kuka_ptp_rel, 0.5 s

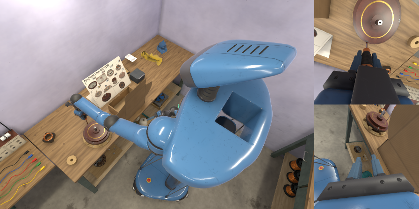R joints 6 -37 114 58 -54 61, 319 -89 128, 56 63 -55, 81 -26 52, 30. L joints 0 52 36 0 -87 -165, 706 221 201, 2 0 -100, -27 96 0, 30. Torso joints 824. Base. Camera -8 502 1380, 25 -51 -83, -80 -58 11

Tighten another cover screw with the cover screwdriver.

R: PTP_REL {A1 0.21, A2 -0.15, A3 0.04, A4 0.16, A5 -0.09, A6 -0.31}
L: PTP_REL {A1 0.12, A2 -1.04, A3 3.95, A4 0.23, A5 -2.71, A6 41.12}
L: GRIP(0.0)
